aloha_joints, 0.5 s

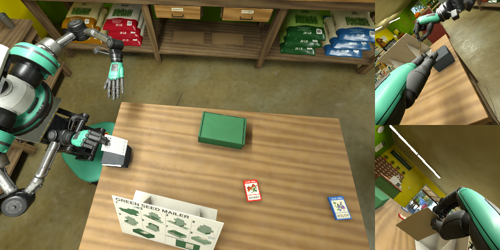R joints 45 47 -56 141 146 75 -114, 518 -100 988, 85 -5 -52, 52 10 85, 0, tips 15 43 123, 23 53 125, 6 52 124, -10 43 56, -22 42 51. L joints 43 77 -24 113 126 -68 -56, 442 221 941, 5 -28 -96, -16 94 -28, 28, tips 55 -104 75, 27 -143 97, 4 -151 106, -18 -145 97, -40 -123 85. Torso joints 179. Base. Camera 967 -284 1778, -12 39 -91, 98 20 -4
[0.755, 1.349, -0.427, 1.970, 2.197, -1.191, -0.986, 0.29, 0.055, -0.104, 0.075, 0.027, -0.143, 0.097, 0.004, -0.151, 0.106, -0.018, -0.145, 0.097, -0.040, -0.123, 0.085, 0.785, 0.826, -0.986, 2.458, 2.544, 1.304, -1.984, 0.00, 0.015, 0.043, 0.123, 0.023, 0.053, 0.125, 0.006, 0.052, 0.124, -0.010, 0.043, 0.056, -0.022, 0.042, 0.051, 0.179, 0.000, 0.000, 0.000]

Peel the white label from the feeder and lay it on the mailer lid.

[0.755, 1.348, -0.427, 1.970, 2.198, -1.191, -0.986, 0.29, 0.055, -0.104, 0.075, 0.027, -0.144, 0.097, 0.004, -0.153, 0.103, -0.018, -0.145, 0.098, -0.040, -0.123, 0.085, 0.817, 0.612, -1.053, 2.372, 2.399, 1.540, -2.090, 0.00, 0.016, 0.056, 0.117, 0.022, 0.045, 0.121, 0.005, 0.043, 0.119, -0.010, 0.043, 0.055, -0.022, 0.042, 0.051, 0.179, 0.000, 0.000, 0.000]
